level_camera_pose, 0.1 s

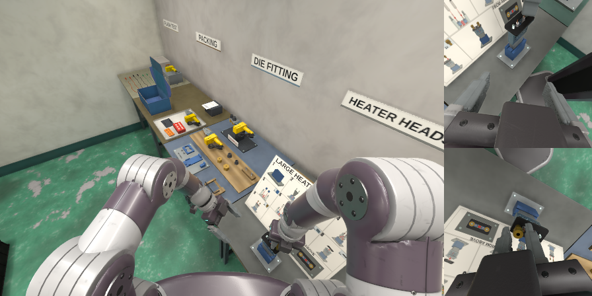R 191 660 221, -1 100 1, -95 -2 32, 26. L 36 677 292, 63 72 -30, -43 0 -90, 94. Base. Camera 828, 0 69 73, 100 0 0
R548665305499600501405498532026 L509669323563572470457500410094 B500500500

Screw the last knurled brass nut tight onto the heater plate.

R548665305498600501405498532000
